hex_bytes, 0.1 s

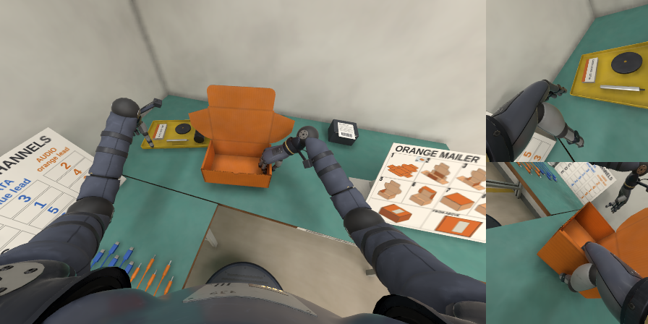R 109 578 408, -7 100 3, -100 -7 -6, 3, tips 16 38 123, 21 57 125, 4 55 125, -12 53 122, -28 55 109. L -426 489 521, -1 100 -1, 71 0 -71, 96, tips 15 12 123, 21 -103 125, 4 -106 125, -13 -106 121, -27 -101 104. Base. Head 5 52. Camera 630, 0 78 62, 100 0 0

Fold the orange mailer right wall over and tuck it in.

800800800800800800FFF8008008008008008008008008008008008008008008008008008008008008000008008008008008008008008008008008008008008008008208007FF800800
